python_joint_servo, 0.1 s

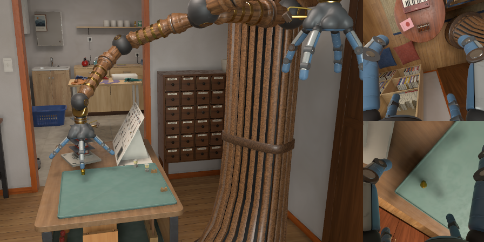R joints 66 73 -125 78 77 -53 -37, 602 -533 94, 1 -1 -100, 53 85 0, 188, tips 0 -102 179, 145 0 159, 0 105 179, -145 0 158. L joints -15 89 74 118 -96 -105 -13, 472 564 607, 0 0 -100, 0 -100 0, 195, tips 0 110 179, 110 0 179, 0 -110 179, -110 0 179. Torso joints 601. Base. Camera 1467 983 721, -69 -67 -25, -70 72 1
right.servo_j([1.161, 1.277, -2.177, 1.362, 1.352, -0.928, -0.641])
right.gripper.move(0.188)
right.move_thumb(0.000, -0.102, 0.179)
right.move_index(0.145, 0.000, 0.159)
right.move_middle(0.000, 0.105, 0.179)
right.move_ring(-0.145, 0.000, 0.158)
left.servo_j([-0.266, 1.545, 1.286, 2.052, -1.683, -1.832, -0.227])
left.gripper.move(0.195)
left.move_thumb(0.000, 0.110, 0.179)
left.move_index(0.110, 0.000, 0.179)
left.move_middle(0.000, -0.110, 0.179)
left.move_ring(-0.110, 0.000, 0.179)
torso.move(0.601)
base.move(0.000, 0.000, 0.000)

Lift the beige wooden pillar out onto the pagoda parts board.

right.servo_j([1.190, 1.310, -2.158, 1.411, 1.365, -0.956, -0.618])
right.gripper.move(0.170)
right.move_thumb(0.000, -0.093, 0.179)
right.move_index(0.146, 0.000, 0.158)
right.move_middle(0.000, 0.094, 0.179)
right.move_ring(-0.146, 0.000, 0.158)
